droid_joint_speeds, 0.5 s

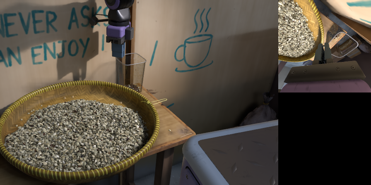R joints -10 79 22 52 -27 53 -24, 998 192 790, 0 1 -100, 82 -58 -1, 5. Camera 90 434 1178, 81 -29 -50, -31 -95 4

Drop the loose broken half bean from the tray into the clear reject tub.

[0.12, 0.04, 0.00, -0.08, 0.00, 0.02, -0.15, 0.94]
